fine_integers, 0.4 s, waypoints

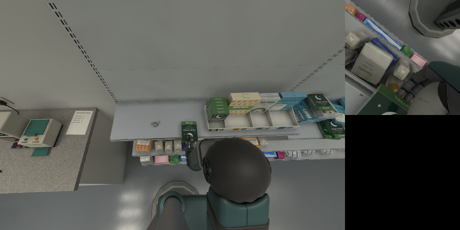R 49 473 121, 3 93 -38, -10 -37 -92, 36, tips 15 21 124, 21 72 126, 4 73 125. Base. Head 90 62. Camera -60 237 890, 0 47 -88, 100 0 0
4905,47307,12096,-19541,1190,336,3643,1476,2108,12434,2087,7219,12568,363,7285,12526,0,0,0,15692,10812

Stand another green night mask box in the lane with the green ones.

4943,48738,12178,-19498,1248,327,3681,1493,2099,12434,2083,7215,12570,360,7280,12530,-5,0,-5,15673,10811
